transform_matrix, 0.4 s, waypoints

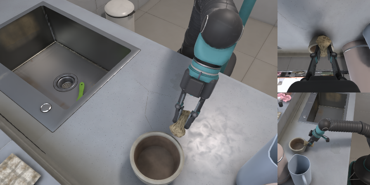R 658 222 910, 46 4 -89, -8 100 0, 19. Camera 950 299 1396, -48 -36 -80, -59 81 0
matrix: -0.883 -0.082 0.463 0.658 -0.072 0.997 0.038 0.222 -0.465 0.000 -0.886 0.910; gripper: 0.019

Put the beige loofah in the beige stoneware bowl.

matrix: -0.865 -0.082 0.494 0.739 -0.071 0.997 0.041 0.210 -0.496 0.000 -0.868 0.903; gripper: 0.018
